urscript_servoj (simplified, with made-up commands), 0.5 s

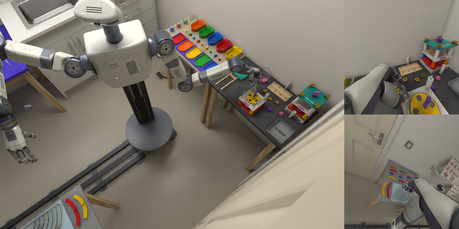R joints 41 123 -41 119 109 -46 8, 390 -487 405, 0 0 -100, 100 0 0, 96, tips 15 -12 123, 21 106 124, 4 106 125, -13 107 122, -28 104 102. L joints 8 14 74 103 -3 -70 44, 263 749 149, 49 20 -85, 33 -94 -3, 16, tips 15 -25 124, 15 -69 125, 6 -44 71, -10 -41 65, -22 -41 57. Torso joints 791. Base. Camera 891 60 1276, -46 9 -88, 30 95 -6
right: servoj([0.7242, 2.1417, -0.7138, 2.0841, 1.8942, -0.8074, 0.1448])
right: rq_move(0)
right: set_thumb([0.015, -0.012, 0.123])
right: set_index([0.021, 0.106, 0.124])
right: set_middle([0.004, 0.106, 0.125])
right: set_ring([-0.013, 0.107, 0.122])
right: set_little([-0.028, 0.104, 0.102])
left: servoj([0.1311, 0.2429, 1.2850, 1.7968, -0.0592, -1.2147, 0.7658])
left: rq_move(212)
left: set_thumb([0.015, -0.025, 0.124])
left: set_index([0.015, -0.069, 0.125])
left: set_middle([0.006, -0.044, 0.071])
left: set_ring([-0.010, -0.041, 0.065])
left: set_little([-0.022, -0.041, 0.057])
set_torso([0.791])
set_base([0.000, 0.000, 0.0000])

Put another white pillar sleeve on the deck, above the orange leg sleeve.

right: servoj([0.7238, 2.1420, -0.7128, 2.0850, 1.8938, -0.8076, 0.1461])
left: servoj([0.1094, 0.3989, 1.2300, 1.8015, -0.0289, -1.3548, 0.6440])
left: rq_move(213)
left: set_middle([0.006, -0.044, 0.074])
left: set_ring([-0.010, -0.041, 0.066])
left: set_little([-0.021, -0.039, 0.060])
set_base([0.000, 0.000, -0.0002])
